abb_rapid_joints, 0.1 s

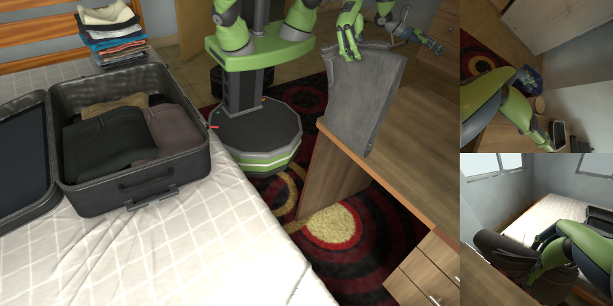R joints -23 30 1 84 118 -68 -51, 736 -144 518, 41 17 -90, 26 -96 -6, 25, tips 12 0 146, 26 40 142, 6 41 142. L joints -5 26 -38 137 4 -58 104, 602 494 351, 99 -6 -11, -1 -90 43, 118, tips 15 27 141, 23 -110 144, 6 -110 144. Torso joints 377. Camera 1288 -835 935, -63 32 -71, 46 89 0
T_ROB_R: MoveAbsJ [-23.2,30.4,1.2,83.6,117.7,-68.3,-50.6], vmax, fine, tool0;
T_ROB_R: g_MoveTo 25.4;
T_ROB_R: Set_thumb [11.7,0.3,146.5];
T_ROB_R: Set_index [25.9,40.4,142.1];
T_ROB_R: Set_middle [6.4,40.9,142.0];
T_ROB_L: MoveAbsJ [-5.3,26.1,-37.9,136.7,4.4,-57.6,104.2], vmax, fine, tool0;
T_ROB_L: g_MoveTo 118.1;
T_ROB_L: Set_thumb [15.1,27.5,140.9];
T_ROB_L: Set_index [23.1,-110.2,143.8];
T_ROB_L: Set_middle [6.1,-110.3,143.7];
Set_torso [377.1];

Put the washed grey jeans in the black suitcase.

T_ROB_R: MoveAbsJ [-23.7,20.4,-0.4,95.3,113.2,-68.9,-47.3], vmax, fine, tool0;
T_ROB_R: g_MoveTo 10.6;
T_ROB_R: Set_thumb [16.0,21.7,149.5];
T_ROB_R: Set_index [18.5,28.1,134.7];
T_ROB_R: Set_middle [5.2,34.1,137.7];
T_ROB_L: MoveAbsJ [-5.3,26.1,-37.9,136.7,4.5,-57.6,104.2], vmax, fine, tool0;
